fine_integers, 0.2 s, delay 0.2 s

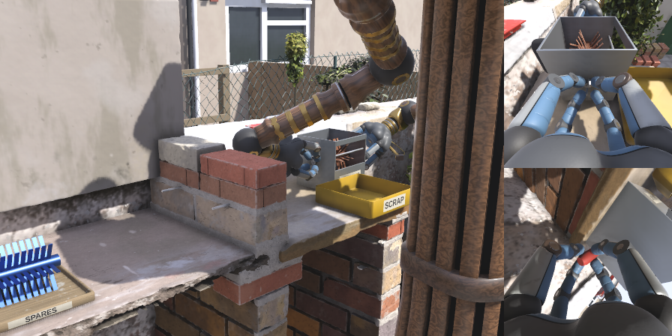R 686 -297 45, 16 83 -53, 15 51 85, 26, tips 0 -23 179, 23 -1 178, -2 22 178, -24 0 179. L 584 -77 90, 24 -90 -35, -62 -42 66, 21, tips 0 21 178, 21 0 179, -1 -20 179, -21 0 179. Base. Camera -693 857 488, 84 -48 -25, -50 -87 -1
68574,-29709,4547,3191,26675,14844,2616,0,-2344,17859,2269,-101,17787,-163,2231,17836,-2381,41,17874,58444,-7664,8952,19249,-5260,6926,2147,0,2079,17840,2067,-30,17880,-96,-2028,17874,-2096,-2,17907,0,0,0

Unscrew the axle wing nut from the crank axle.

68605,-29685,4599,3188,26674,14846,2300,0,-2442,17858,1969,-1,17887,6,1782,17853,-1881,41,17874,58470,-7765,9168,19249,-5258,6921,1730,0,1623,17904,1567,-30,17880,-35,-1975,17884,-1523,-1,17912,-3,10,1
